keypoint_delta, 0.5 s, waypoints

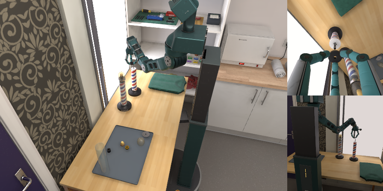R -114 921 1567, 0 100 0, 16 0 -99, 33, tips 0 -25 152, 21 12 152, -21 12 151. Base. Camera 1271, -1 64 77, 100 1 0

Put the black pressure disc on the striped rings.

R514507512503500485499500514t500506498i490496496m510495496 B500500500
